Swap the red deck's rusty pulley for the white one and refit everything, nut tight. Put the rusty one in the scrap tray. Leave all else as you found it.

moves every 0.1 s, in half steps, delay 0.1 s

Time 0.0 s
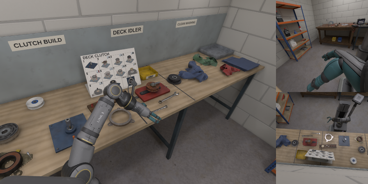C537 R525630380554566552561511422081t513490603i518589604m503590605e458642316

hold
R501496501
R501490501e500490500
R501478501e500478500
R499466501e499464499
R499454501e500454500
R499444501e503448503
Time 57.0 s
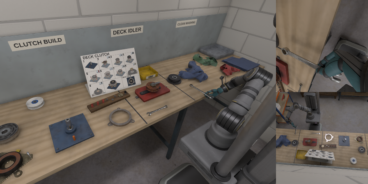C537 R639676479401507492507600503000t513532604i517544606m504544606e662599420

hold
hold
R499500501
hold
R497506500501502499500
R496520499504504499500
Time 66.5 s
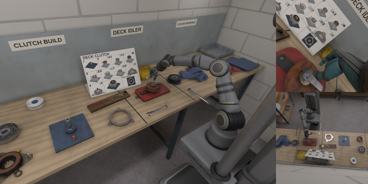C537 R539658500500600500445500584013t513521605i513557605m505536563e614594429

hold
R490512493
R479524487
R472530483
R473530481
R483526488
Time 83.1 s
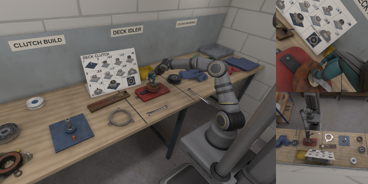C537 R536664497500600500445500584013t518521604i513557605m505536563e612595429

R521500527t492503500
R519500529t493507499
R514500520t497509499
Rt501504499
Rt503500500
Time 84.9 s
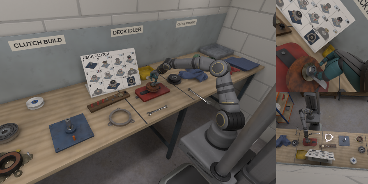C537 R540664499500600500442500582013t512521604i513557605m505536563e615596431

R496500476500484500500
R496500479499486501500t501500500
R497500486499490501500
hold
hold
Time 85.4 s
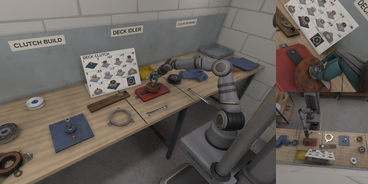C537 R539664495500600500435500576013t513521604i513557605m505536563e617594430

hold
Rt500503500i499498500
Rt500505500i500496500
Rt500505500i500496500
Rt500504500i500495500
Rt500499500i500496500
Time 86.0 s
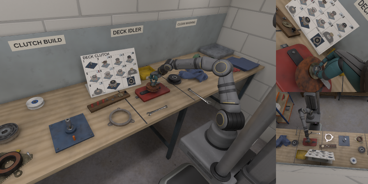C537 R540664495500600500434500575009t513524605i513554605m505536563e618594430

Rt500499500
Rt500505499i500497499m500500499
Rt501510498i501495498m500500497
hold
Rt500508498i501494498m500500497
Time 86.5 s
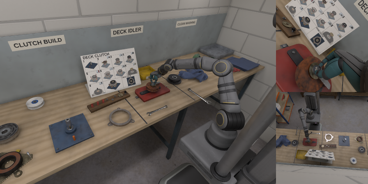C537 R540664495500600500434500575006t513526605i513552605m505536561e618594430

Rm500500497
hold
Rm500500497
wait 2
R500492500m500501498
R500484500
R500472500
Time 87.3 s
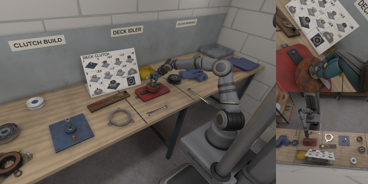C537 R540664495500600500434500575006t513526605i513552605m505537556e618594430

R500466500
R500470500
hold
hold
hold
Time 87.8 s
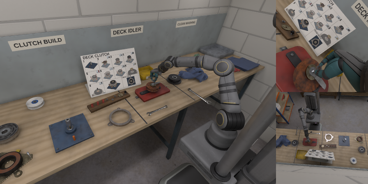C537 R539659495500600500434500575006t513526604i513552605m505538554e618593429

hold
R521498485500502500500
R543496467500506500500
R570492446500510500500
R586492431500512500500
R595500425499512499500
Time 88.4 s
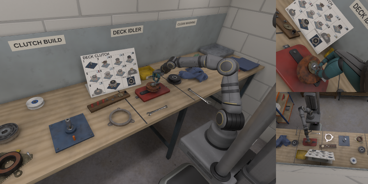C537 R543658492500600500436500577006t513526604i513552605m505538554e621589423

R593510427499512499500
R577522439499510499500
R560530453499508499500
R543532467499506499500
R531532478
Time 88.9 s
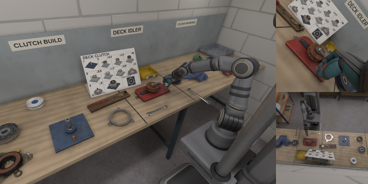C537 R561659478499600500442499581006t513526604i513552605m505538554e626579404

R523532483499504499500
R519534488
R514538489
R511542492500502500500
R510546493
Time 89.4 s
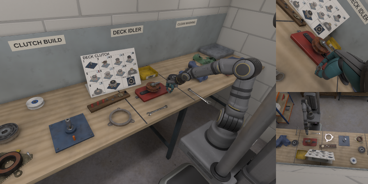C537 R567666473500600500444500583006t513526604i513552605m505538554e625578401

R507548496
R506550497
R501552499
R501552499
R500548500
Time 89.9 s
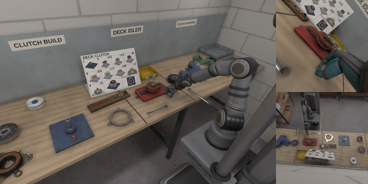C537 R568677472500600500445500584006t513526604i513552605m505538554e622579405

R500534500
hold
hold
hold
hold
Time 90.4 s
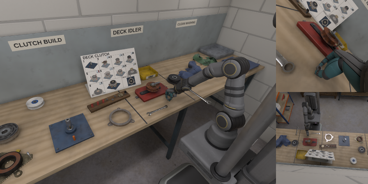C537 R568684471500600500445500584006t513526604i513552605m505538554e616580407

hold
Rt500503499i500497499
Rt501500500i500499500
Rt500499500i500501500
Rt500498500i500502500
Ri500502500
Rt500497500i500503500
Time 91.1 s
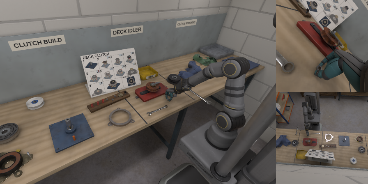C537 R568684471500600500445500584009t513525605i513554605m505538554e616580406

Rt500496500i500503500m500500502
Ri500503500
Rm500498504
Rm500499504
Rm500500502
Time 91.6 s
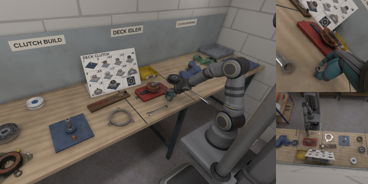C537 R568684471500600500445500584014t513520605i513558605m505537557e616580406

Rm500500502
Rm500500502
Rm500500502
Rm500500502
hold
R501498501
R501484501
R501466501
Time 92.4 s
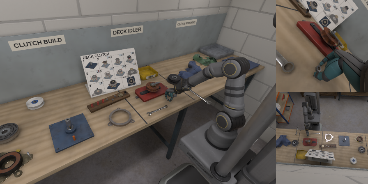C537 R568684471500600500445500584014t513520605i513558605m505536562e616580406

R500448503
R500440503e547490482
R500446500e536492479
R500456500
R500472500
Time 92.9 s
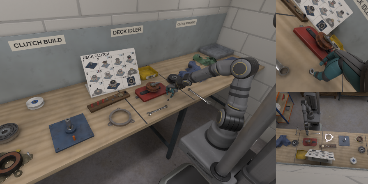C537 R569674472500600500445500584014t513520605i513558605m505536562e624579404

hold
hold
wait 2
Rt500499500i500502500m500500501
Rt499493501i501509502m499501510
Rt499482501i501519501m499510528
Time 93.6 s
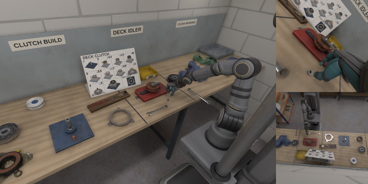C537 R568671472500600500445500584015t513520605i513559605m505536562e625578402

Rt500474500i504523500m498535540
Rt501476498i505520498m500547533
Ri504513497m501539515
Ri504506498m502524502
Rt500497499i502503499m501512499
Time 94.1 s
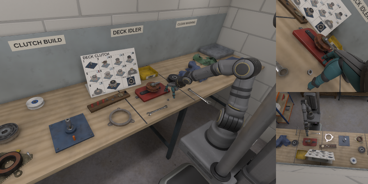C537 R568671472500600500445500584078t513492604i518586605m504578606e625578402

hold
hold
R501496501t500503501i501500500m500500499
R501476501t500511502i500494501m500494500
R500452503t500516501i500488500m500488500
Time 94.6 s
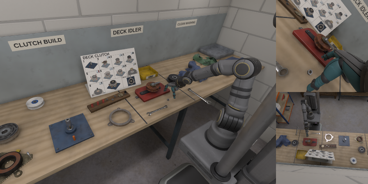C537 R568671472500600500445500584081t513490603i520588605m505589605e626578402

R493430510m500487500
R486420520t500509499i500494498m500488500
R473432535t499510499i500493499m500488500
R464450549t500507500i500489500m500488500
R454470567t500507500i500492500m500495500
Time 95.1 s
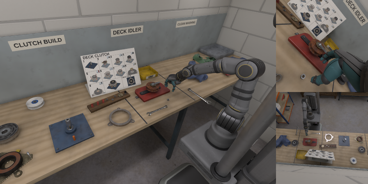C537 R567658474500600500445500584052t513508604i520574605m505572605e626577398

R443486585i500495500m500495500
R433496598i500499500m500498500
R429504602t501514497i500493499m500492498
R435514591t499500500i500499500m500499500
R452526569t501513497i500492499m500493498
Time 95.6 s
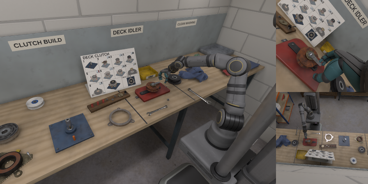C537 R555655491500600499445501583034t513517604i520564605m505563605e625585418

R470536543t499495501i500501501m500502501
R485542522
R494538511e495516518
R499526504t500496501
hold
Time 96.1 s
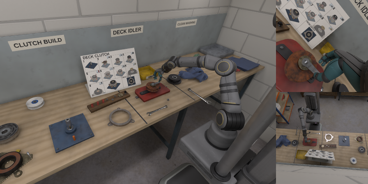C537 R548661500501600500445501584032t512517604i520562606m505562605e620593429

hold
hold
R500510500
R500520500
R500526500
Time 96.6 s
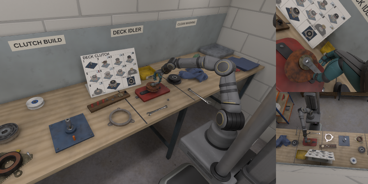C537 R548663500500600500445500584035t512515605i520563606m505563605e620594429

R500524500501500501500
R500516500
hold
hold
hold
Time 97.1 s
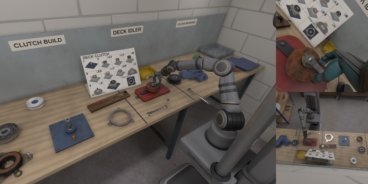C537 R548668500500600500445500584035t512515605i520563606m505563605e619594430

Rt500504500i500496500m500497500
Rt500506500i500494500m500495500
Rt500506500i500494500m500495500
Rt500505500i500494500m500495500
Rt500505500i500494500m500495500
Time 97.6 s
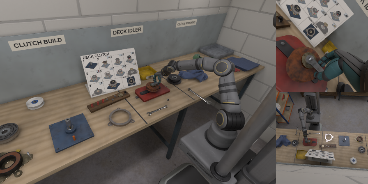C537 R548668500500600500445500584024t513521605i520557606m505558605e619594430

Rt500504500i500494500m500495500
Rt500504500i500494500m500495500
Rt500500499i500499499m500495500
Rt500502500i500497499m500499500
Rt501507498i500495498m500499499
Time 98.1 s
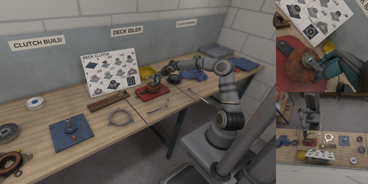C537 R548668500500600500445499584016t513523605i520552606m505552606e619594430

Rt501510498i499494499m500498499
Rm500498499
Rm500497499
Ri499494498
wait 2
R500490500
R500482500
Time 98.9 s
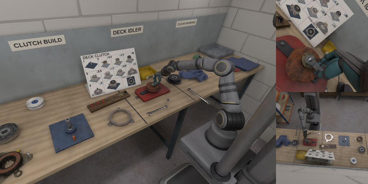C537 R548668500500600500445499584015t513524605i520552606m505552605e619594430

R500472500
R503468500
R503466500
R501466499
R500474500
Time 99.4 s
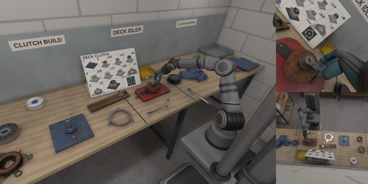C537 R548663500500600500445500584015t513524605i520551606m505552605e620593429

hold
hold
hold
hold
R527496505504500493500
R554492509510500485500
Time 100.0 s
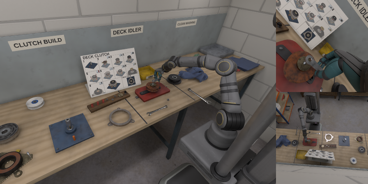C537 R548660500500600500445500584015t513524605i520551606m505552605e620592428

R589488514516500473500
R613488516520500466500
R627490519523502464500
R630500519525502462500e516470454
R618522519523500464500
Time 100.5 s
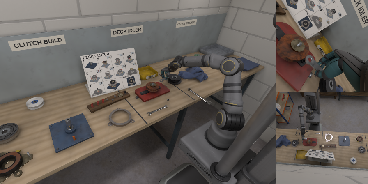C537 R565658503517598511445500584015t513524605i520551606m505552605e623587421

R607550516522500465500
R586574514519500471500
R568584510515500475500
R545578506510500482500
R528562503
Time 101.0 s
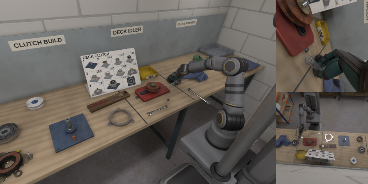C537 R587668507538589525445499584015t513524605i520551606m505552605e623585418

R513550502503500494500
R506540500
R503528500501500499500
hold
hold
